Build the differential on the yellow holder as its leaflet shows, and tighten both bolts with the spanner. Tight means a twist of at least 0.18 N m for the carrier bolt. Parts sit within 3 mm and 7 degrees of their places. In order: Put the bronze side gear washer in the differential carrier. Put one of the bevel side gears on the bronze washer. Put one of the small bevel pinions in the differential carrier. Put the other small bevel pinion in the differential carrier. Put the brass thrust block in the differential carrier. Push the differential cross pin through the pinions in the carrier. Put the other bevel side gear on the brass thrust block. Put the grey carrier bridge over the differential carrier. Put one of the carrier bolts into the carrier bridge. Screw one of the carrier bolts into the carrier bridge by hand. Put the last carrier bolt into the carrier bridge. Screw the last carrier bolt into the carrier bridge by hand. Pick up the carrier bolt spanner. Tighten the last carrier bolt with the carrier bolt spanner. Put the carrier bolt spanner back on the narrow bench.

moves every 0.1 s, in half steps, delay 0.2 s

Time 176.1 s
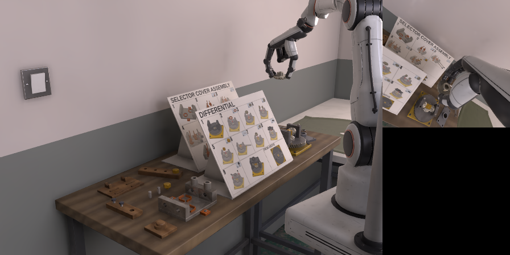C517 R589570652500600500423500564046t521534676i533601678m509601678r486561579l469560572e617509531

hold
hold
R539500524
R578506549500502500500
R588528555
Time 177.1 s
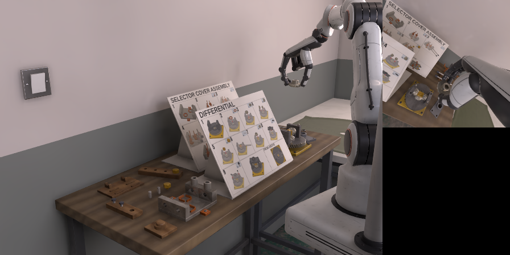C517 R608586665499600499423500564046t521534676i533601678m509601678r486561579l469560572e623517546

R498602495
R498592495
R498570495
R498542495
R499516497
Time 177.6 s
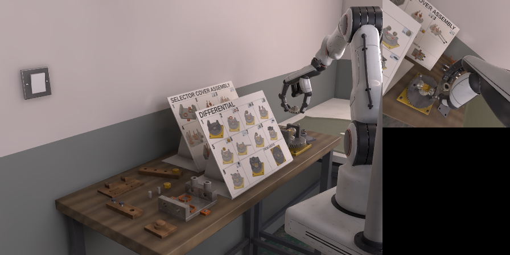C517 R609613665500600499423500564046t521534676i533601678m509601678r486561579l469560572e624520550

hold
hold
hold
hold
R490500485
R479504472503500499500
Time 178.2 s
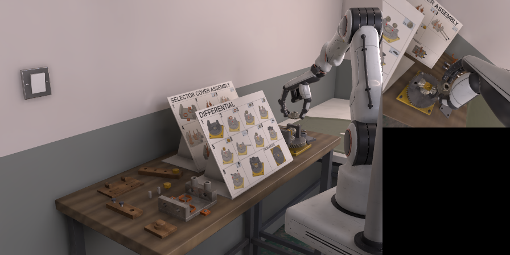C517 R609615665500600500423500564046t521534676i533601678m509601678r486561579l469560572e624520550

R467508459503498499500
R465512456503498499500
R475524470
R489532487
R501526498
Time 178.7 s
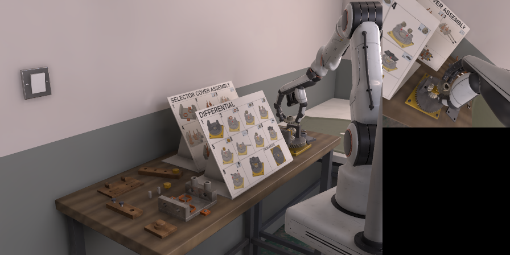C517 R601619657500600502423499564046t521534676i533601678m509601678r486561579l469560572e621515544

R501512498
R501502498
hold
hold
hold
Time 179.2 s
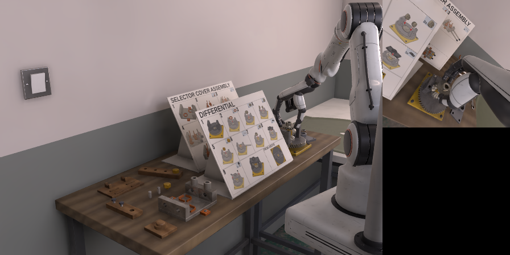C517 R601624657500600501423499564046t521534676i533601678m509601678r486561579l469560572e621517546

R500498496
R502502496
R501506498
R501508498
R499508497
R501506498501500503500
R501504498
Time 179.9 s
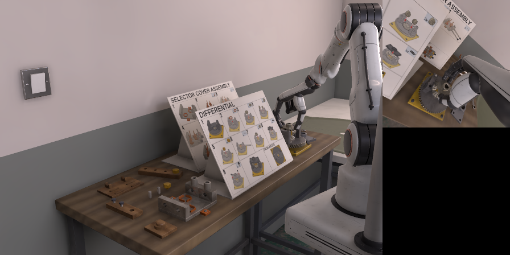C517 R601626657500600501423499564046t521534676i533601678m509601678r486561579l469560572e621517546

R499496497500500500500
R499496497
hold
hold
hold
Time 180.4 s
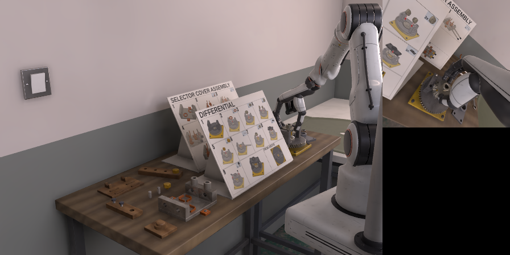C517 R601626657499600501423499564046t521534676i533601678m509601678r486561579l469560572e621517547

hold
R501498498t500515497i499493498m500491497
Rt500507499i500497499m500496499
Rt500499500i500501500m500501500
hold
Rt500499500i500502500m500502500
Rt500498500i500502500m500502500
Rt500496500i500504500m500504500
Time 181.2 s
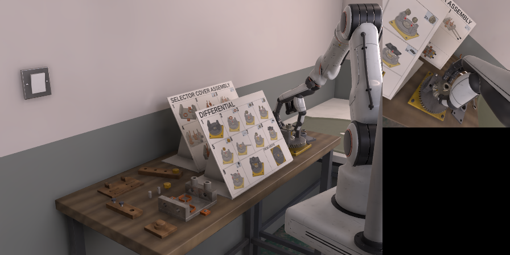C517 R601626657499600501423499564050t521532676i533603678m509603678r486561579l469560572e622517547

Rt500494500i500505500m500505500r500498506l501498505
Rt500495500m500503500r500498505l500498504
Rr500497509l501497508
R499498497l500500505
Rr500500505l500501504
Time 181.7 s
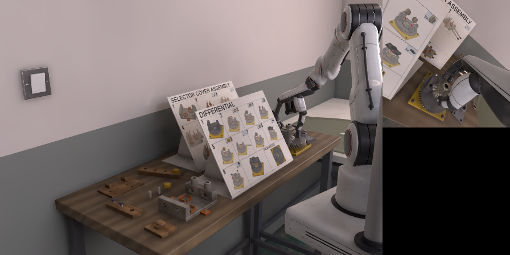C517 R601626657499600501423499564061t521526676i533608678m509608678r486559584l469558576e622517547

Rr500500503l500500502
Rr500500503
Rr500500503l501499501
Rr500500502l501499502
R499490497
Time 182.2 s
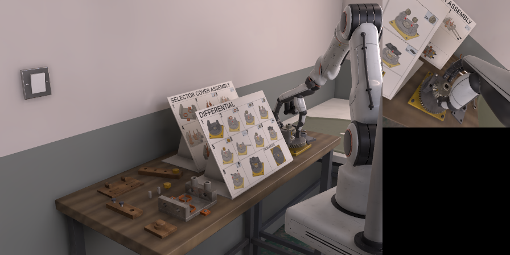C517 R601626657499600501423499564062t521525676i533609678m509608678r486557593l469557583e622517547

R499480497t500501500i500499500m500499500l501499502
R501460498
R501440498t501506500i500497500m500497500r500500499l500500499
R505420503504500500500t500503500i500497500m500497500r499500500l500501500
R509408512509502500500t500504500i500495500m500495500l500500501
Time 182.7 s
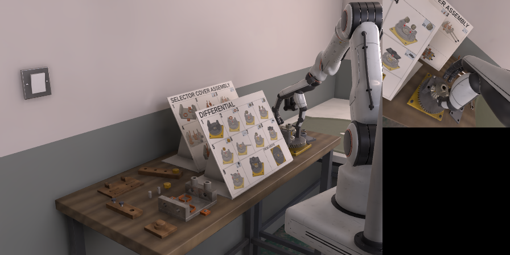C517 R601616657499600502423498564056t522529676i533606678m509606678r486557593l470556584e621515544

R520422527518504501500t500503500i500495500m500495500r500500501l500500501
R530444541529506502500i500496500
R541468554532510504500t500505499m500498499r500500499l501500499
R547486560530514503500t500499500m501500500r500500499l501500500
R556498569523518503500t500501500i500498500m500499500
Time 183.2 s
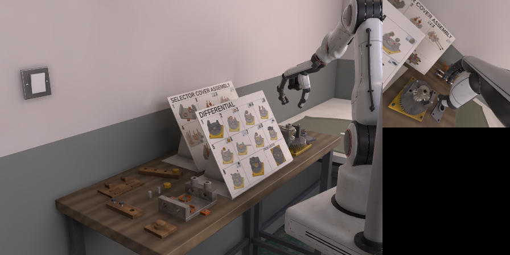C517 R609600669498597524427483566045t522534676i533601678m509600677r486557594l470556584e622512538

R563502573512522502500t500507499i500495499m500496499r500500497l500500498
R562502570496522503500t500499500i501500500m500501500r500500501l500499500
R555504557480520503500t500498501m500501501r500500501l500500501
R548516546471516503500i500503501
R541530538470512502500
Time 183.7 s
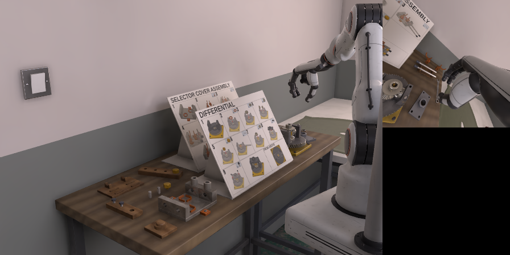C517 R623600686500597523440482578045t522534676i534599678m509600678r486557594l470555584e627520550

R533556527473508499500
R523580517480506498500
R513594509489504499500
R504592502
R500572496
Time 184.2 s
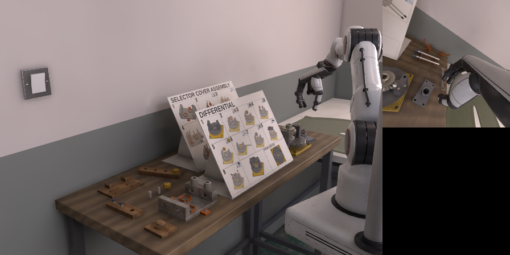C517 R631618692500600499446501584046t522533677i534601678m509600678r486557594l470556585e632538567

R499546497
R499522497
hold
hold
hold
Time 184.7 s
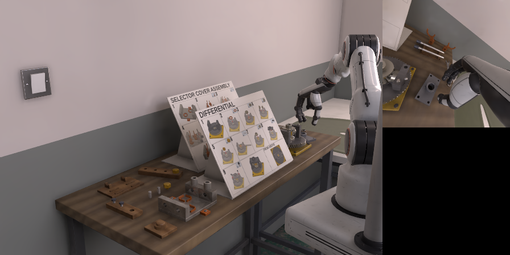C517 R632630692500600500446500584046t522533677i534601678m509600678r486557594l470556585e632540569

hold
R489506492
R479516484
R469526478500498500500
R465534476
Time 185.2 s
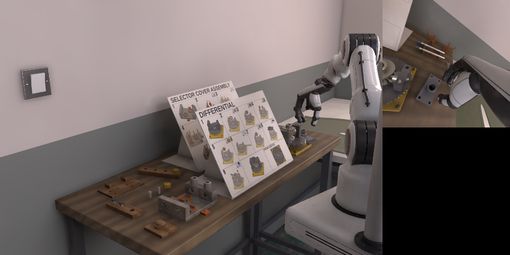C517 R629632690500600500446500584046t522533677i534601678m509600678r486557594l470556585e631539568

R477536483
R491534491
R498526495499500502500
R499514497
R501502498
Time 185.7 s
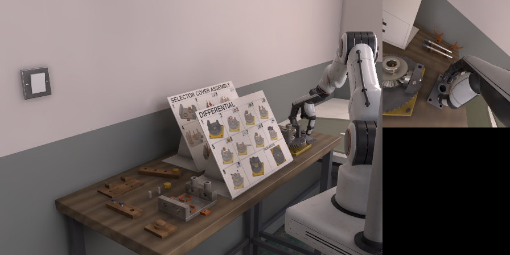C517 R624641687500600500445500584046t522533677i534601678m509600678r486557594l470556585e630539568

hold
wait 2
R499500497
R499502497
R499504497
R499504497
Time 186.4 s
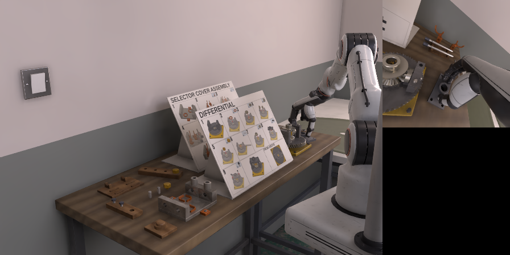C517 R624643687500600500445500584046t522533677i534601678m509600678r486557594l470556585e630539569

R499506497501502498500
R500508496
R499496497500500500500
hold
R499498497
